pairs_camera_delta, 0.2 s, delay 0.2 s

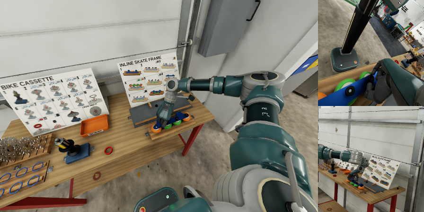R 44 99 620, 0 66 75, -47 66 -59, 14, tips 17 27 107, 17 67 108, 6 43 74, -10 40 66, -21 39 59. Base. Head -23 48. Camera 575, 0 -67 -74

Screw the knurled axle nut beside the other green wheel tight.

position x=+0 y=+2 z=-1 rotation rx=-0.5 ry=-34.2 rz=-39.2 grip=+1 thumb thumb_x=-1 thumb_y=-1 thumb_z=+0 index index_x=+0 index_y=+0 index_z=+0 middle middle_x=+0 middle_y=+0 middle_z=+0 ring ring_x=+0 ring_y=+0 ring_z=+0 little little_x=+0 little_y=+0 little_z=+0 | base forward=+0 left=+0 turn_left=+0.0 | head pan=+0.1 tilt=+0.0
